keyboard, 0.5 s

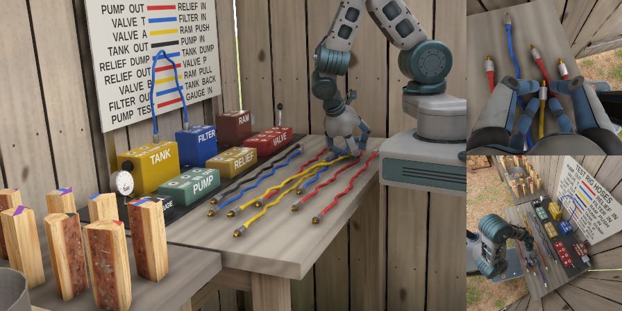R 334 416 1552, 38 84 40, 10 39 -92, 32, tips 0 -26 157, 26 0 158, 0 25 157, -26 0 158. Base. Camera 445, -2 26 97, 100 7 0

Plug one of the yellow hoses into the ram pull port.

> a2 r22 s3 i3 e2 l3 z2
